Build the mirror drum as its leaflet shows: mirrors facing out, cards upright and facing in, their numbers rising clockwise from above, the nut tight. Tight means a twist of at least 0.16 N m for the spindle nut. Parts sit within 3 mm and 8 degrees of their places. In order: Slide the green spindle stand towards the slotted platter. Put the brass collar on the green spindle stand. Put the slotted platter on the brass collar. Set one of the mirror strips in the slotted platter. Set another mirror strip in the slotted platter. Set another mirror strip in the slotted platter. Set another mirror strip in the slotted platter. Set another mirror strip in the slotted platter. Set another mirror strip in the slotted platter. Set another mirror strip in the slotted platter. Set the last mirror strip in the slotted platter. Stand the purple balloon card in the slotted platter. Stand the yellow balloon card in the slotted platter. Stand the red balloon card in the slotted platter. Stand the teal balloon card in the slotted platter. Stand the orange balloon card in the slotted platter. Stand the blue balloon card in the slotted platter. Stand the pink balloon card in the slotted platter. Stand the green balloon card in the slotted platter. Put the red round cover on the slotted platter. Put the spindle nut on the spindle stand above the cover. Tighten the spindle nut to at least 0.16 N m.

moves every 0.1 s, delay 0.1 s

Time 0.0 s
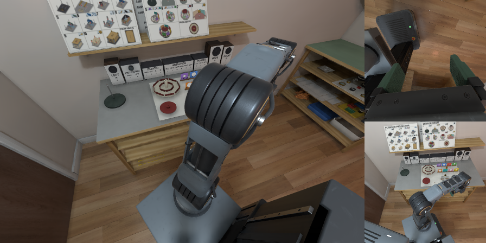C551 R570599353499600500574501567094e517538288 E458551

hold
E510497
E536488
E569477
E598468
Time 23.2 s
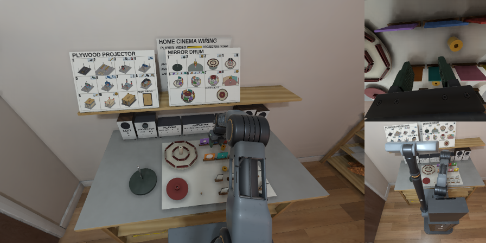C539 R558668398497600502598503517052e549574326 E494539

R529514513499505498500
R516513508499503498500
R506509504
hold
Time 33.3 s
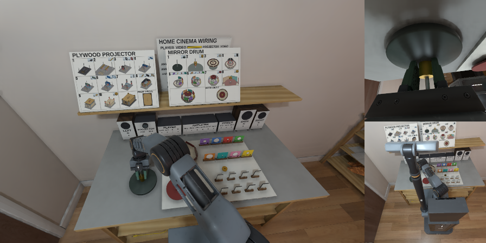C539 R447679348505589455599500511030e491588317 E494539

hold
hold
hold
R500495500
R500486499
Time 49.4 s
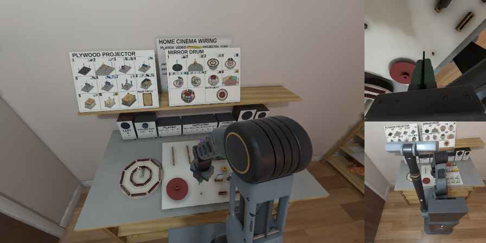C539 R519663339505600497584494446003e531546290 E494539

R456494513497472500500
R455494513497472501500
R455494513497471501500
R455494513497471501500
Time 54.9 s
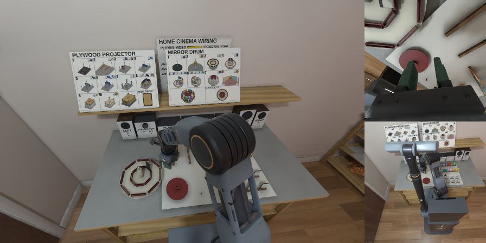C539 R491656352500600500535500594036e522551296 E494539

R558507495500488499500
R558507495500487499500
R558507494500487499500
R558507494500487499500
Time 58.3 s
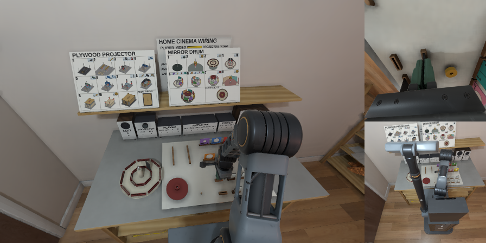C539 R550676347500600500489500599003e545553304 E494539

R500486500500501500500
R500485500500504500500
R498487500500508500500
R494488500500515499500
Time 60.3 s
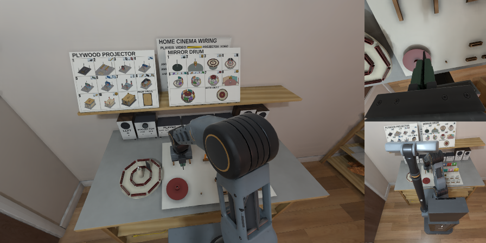C539 R497651353508600501600492501003e523549293 E494539

R465489505502529500500
R464489504503529500500
R464489504503529499500
R464489504503529499500
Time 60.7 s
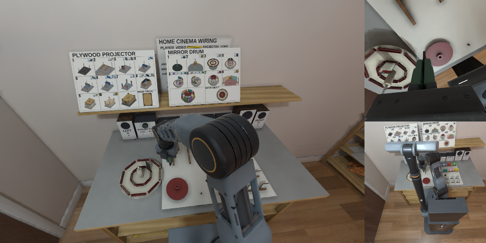C539 R482647355510600501591492458003e517552295 E494539

R464490504503529500500
R464489504504529500500
R465490504504529500500
R465493504503529500500
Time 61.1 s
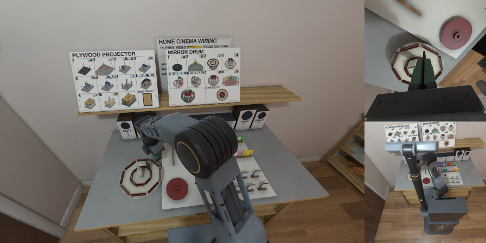C539 R468642356511599501569493428003e511555297 E494539

R465497505503528500500
R465506505504528499500
R467516504504526499500
R474527503503521500500
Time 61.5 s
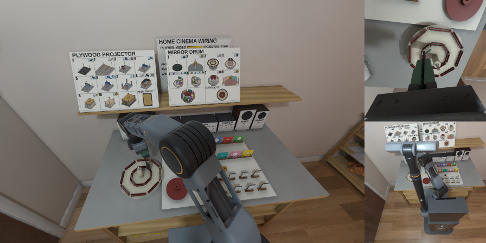C539 R453642358513599501532497405003e502562301 E494539

R483534502502514501500
R492531501501507501500
R497522501501502500500
R499511500
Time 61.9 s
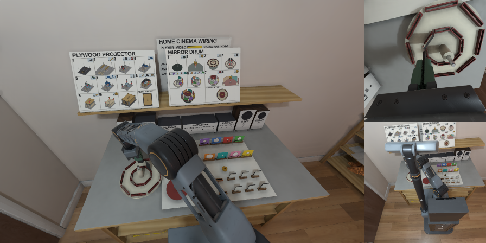C539 R445654359514599501510500401003e495571305 E494539

hold
hold
R501500500
hold
hold
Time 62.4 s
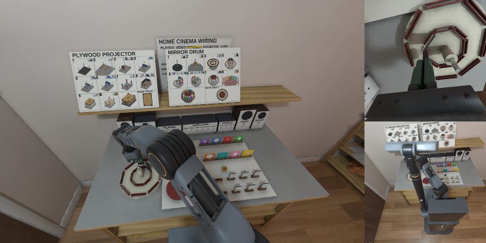C539 R445657359514599502510500401003e494572306 E494539

R501506499
R501511498500501500500
R500511499
R500507500
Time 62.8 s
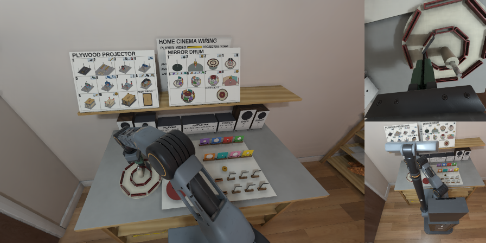C539 R445660359514599502509500400003e493572306 E494539

R500505500
R500504500
R500503500500500501500
R499502500500500503500
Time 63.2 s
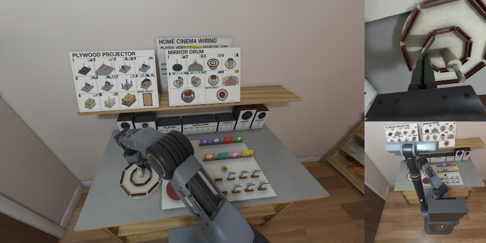C539 R445662359514599502509500400003e493574306 E494539

R501502500499500506500
R502503500499500508500
R503503500499500508500
R503503500499500507500
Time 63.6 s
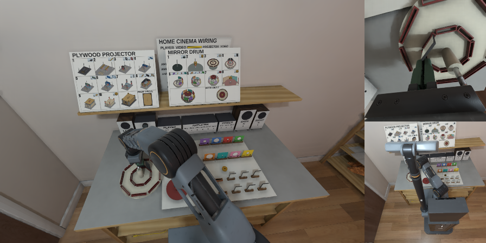C539 R445664359504600501509500400003e495571307 E494539

R502503500
R501502500
hold
hold
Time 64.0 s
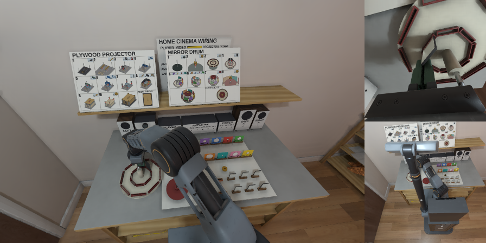C539 R446665359500600500509500400003e496570307 E494539

R500501500500500500515
R500501500500500500513
hold
hold
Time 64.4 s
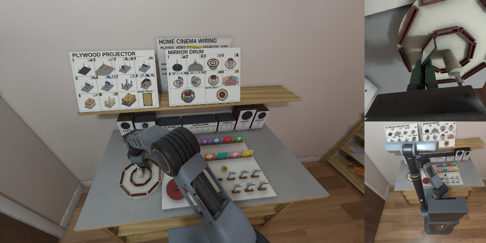C539 R446665359500600500509500400010e496570307 E494539

hold
hold
R501498500
R501491500
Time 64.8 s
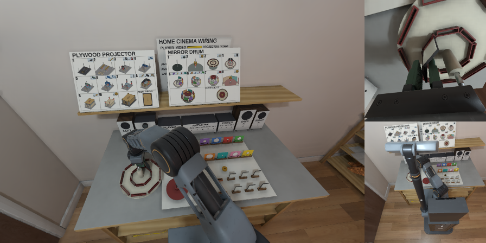C539 R446665359500600500509500400016e496570307 E494539

R500483500500499500500
R501480500500495500500
R503481499500489500520
R511485497500481500500
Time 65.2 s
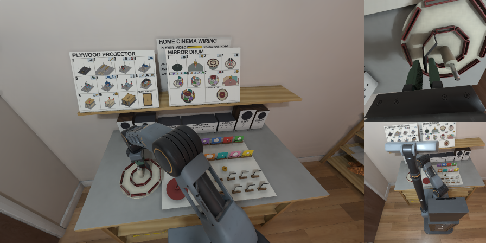C539 R446657359500600500517500402016e499567305 E494539

R520487496500475500500
R530493494500472500500
R536498492500471499500
R540502491500471499500
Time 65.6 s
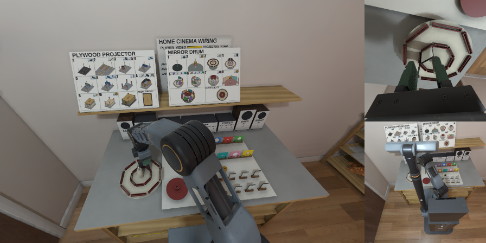C539 R458654356500600500554500416036e506560301 E494539

R542503491500471500500
R543504490500470500500
R543504490500471499500
R543504490500471499500
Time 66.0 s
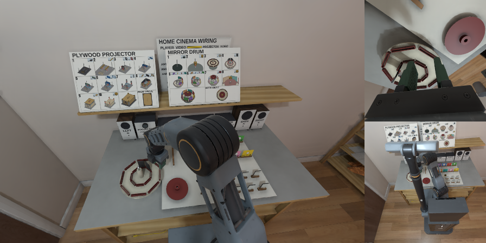C539 R476655352500600501585501447036e515553297 E494539

R542504491499470499500
R542504491499470499500
R542504491500471499500
R543504490500471499500
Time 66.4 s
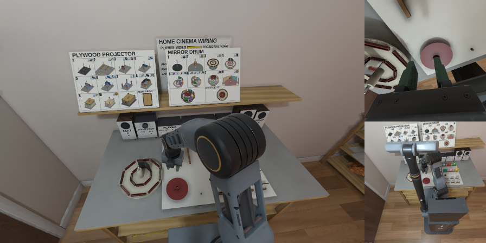C539 R492657348500600500599500483036e522550294 E494539

R543504490500470499500
R542504490500470499500
R543503491500470499500
R543503491500471499500
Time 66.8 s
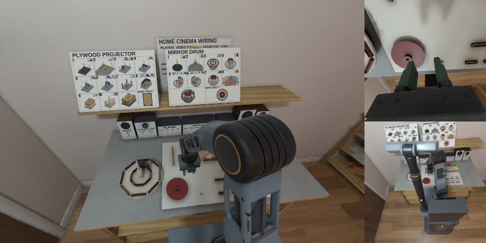C539 R513659344500600500595500532036e531546289 E494539

R543504491500471499500
R542504490500470499500
R542504490500470499500
R543504491499471499500
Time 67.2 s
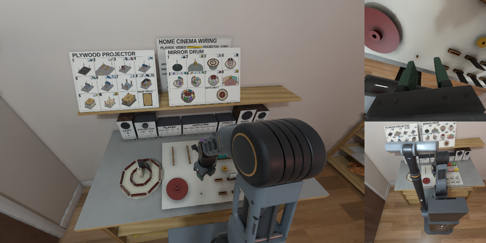C539 R531660339500600501572500569036e537545285 E494539

R543504491499471499500
R543504491500470499500
R543503491500470499500
R543504491500470499500
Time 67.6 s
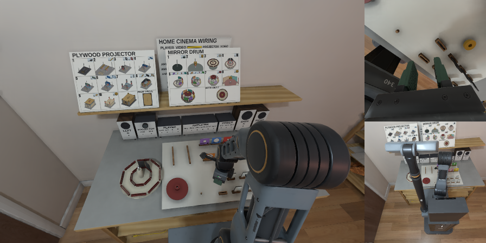C539 R547662336500600500541500591036e541544284 E494539

R542504491500471499500
R539505492500474499500
R533507493500478499500
R522510496500485499500
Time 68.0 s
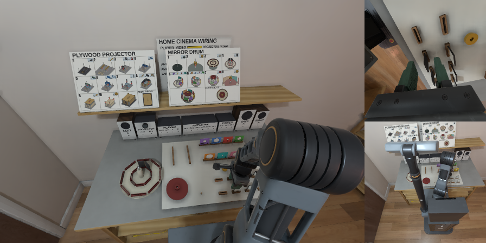C539 R565664331499600501498499600036e548545285 E494539

R513511498500491499500
R506508500499496499500
hold
R500500500500500500500
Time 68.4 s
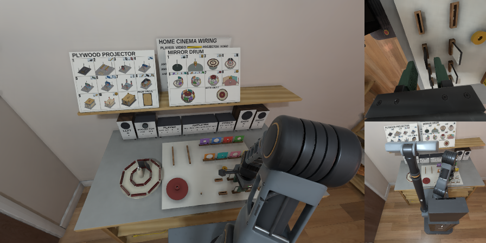C539 R569668331500600500489500599036e550546288 E494539

hold
hold
R501509501500500500482
R501517501
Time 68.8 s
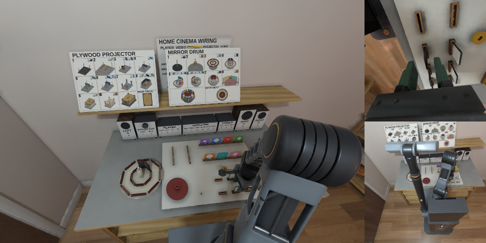C539 R569669331500600500489500599036e551547290 E494539

R502520501
R501518501
R501511500
hold
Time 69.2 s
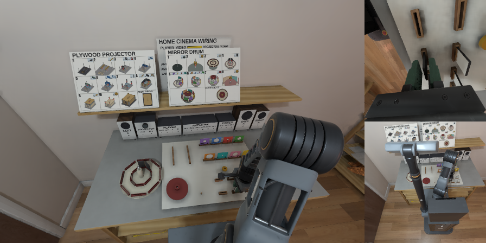C539 R570676331500600500489500599018e554550296 E494539

R500500500
R500500500500500500482
hold
R500500500
hold
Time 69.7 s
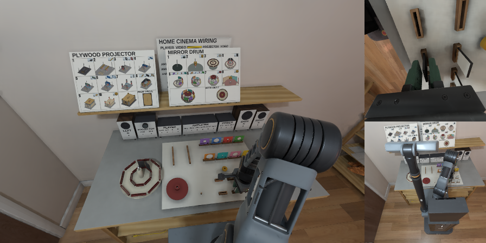C539 R570676331500600500489500599018e554550296 E494539

hold
hold
hold
hold
R500493500
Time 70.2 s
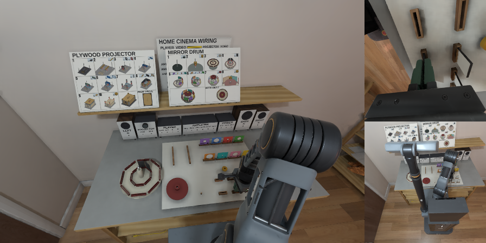C539 R570676331500600500489500599003e554550296 E494539

R500486500500501500500
R499484500500504500500
R496486500500508500500
R488485502501514499500
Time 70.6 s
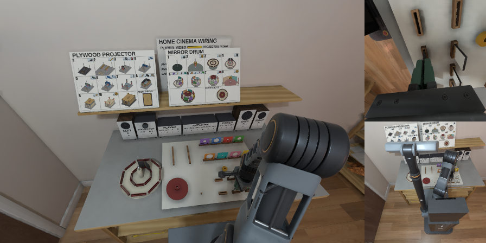C539 R569671331500600500494500600003e551547291 E494539

R476484504501520499500
R461483507501525500500
R449483510502527500500
R443483510502528500500
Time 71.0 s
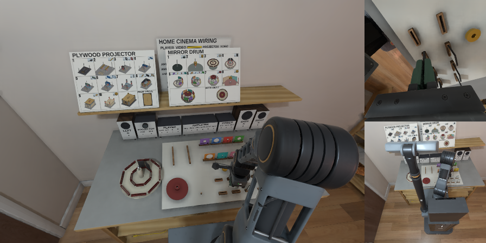C539 R557664333502600501525498597003e543544284 E494539

R441483509502528501500
R440483510503528502500
R440483510503528502500
R440483510502528501500
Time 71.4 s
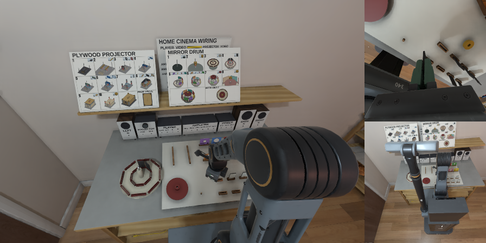C539 R532657337504600504562494578003e536543279 E494539

R439483510502529501500
R440483511502529502500
R440483511503528502500
R440483511503528502500
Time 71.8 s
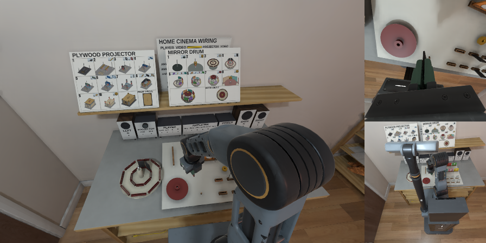C539 R506649342505600506589493545003e530544281 E494539

R440483510503528502500
R440483510503528502500
R440484510503528502500
R439484511503529503500
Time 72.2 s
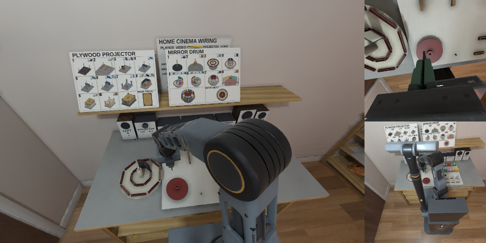C539 R484643345507599508599492510003e523546285 E494539

R440484511503529503500
R440489511503529502500
R441497510504528502500
R447512509504525502500
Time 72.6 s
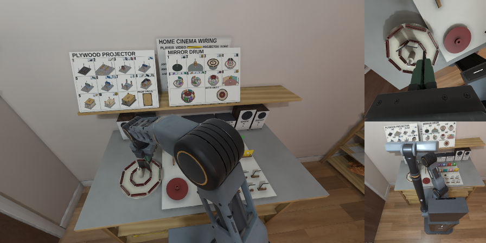C539 R455636350508599509593496463003e506555293 E494539

R455525508503520502500
R469538506502514502500
R481543504501509502500
R491537502
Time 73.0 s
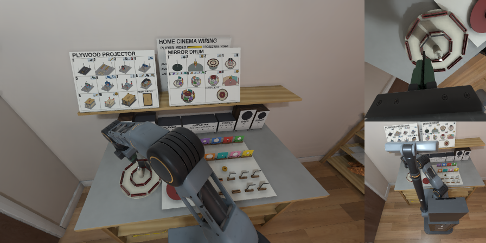C539 R439648353510599511579499439003e494566299 E494539

R497525501501501501500
R500512501
R501504500500500500500
hold
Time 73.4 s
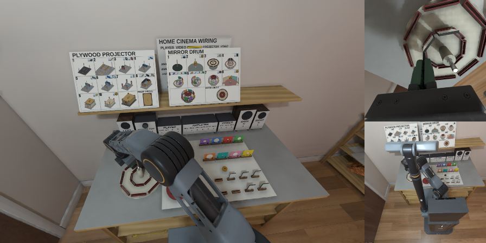C539 R437657354509599511578500437003e492569301 E494539

hold
R499506500
R498512500
R499511500
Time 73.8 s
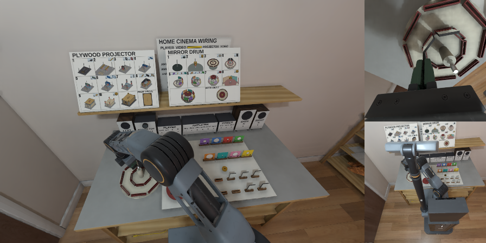C539 R437658354509599511578500437003e492570301 E494539

R500507500
R500505500
R500505500
R500503500499501501500
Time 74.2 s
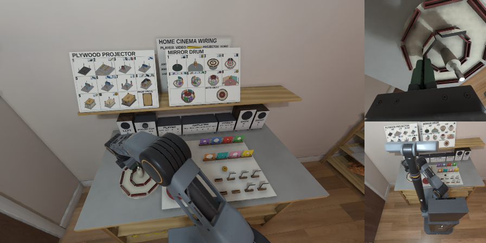C539 R437662353509599511578500437003e491572302 E494539

R500502499498501502500
R500502500496500503500
R501503502494500505500
R502504503493500505500
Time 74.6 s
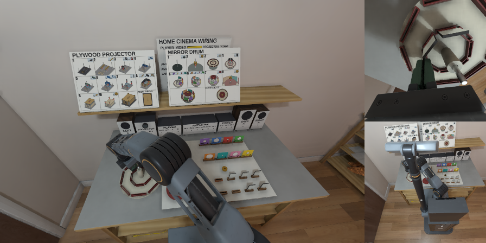C539 R437663353506600507578500437003e491572303 E494539

R502504502495500505500
R501503501497500503500
hold
R501501500
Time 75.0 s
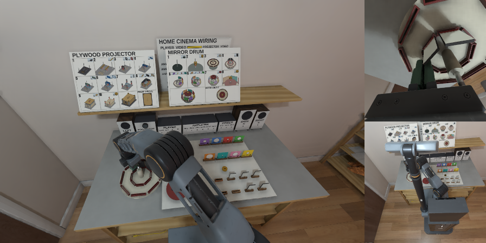C539 R437665354500600500577500437003e492572305 E494539

hold
hold
R500501500500500499515
R500501500500500499513
hold
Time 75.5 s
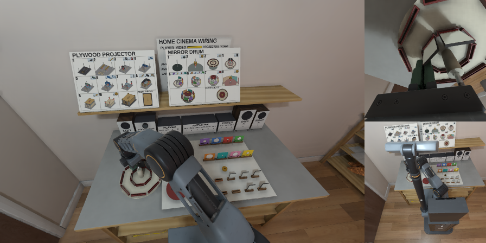C539 R437665354500600500577500437003e492572305 E494539

hold
hold
hold
R500495500
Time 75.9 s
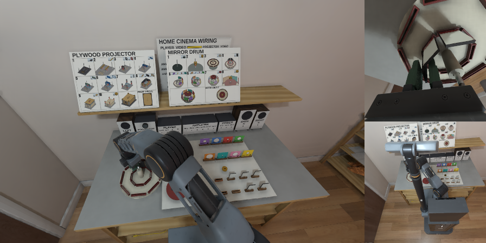C539 R437665354500600500577500437016e492573305 E494539

R500487500
R501475500500497500500
R504464500500493500500
R512459500500488500520
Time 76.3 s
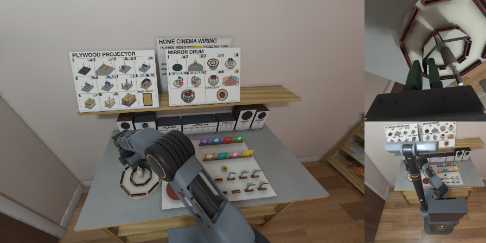C539 R437660354500600500578500438016e494570304 E494539

R524461499500481500500
R537471498500476500500
R546483497500473500500
R552496498500471499500
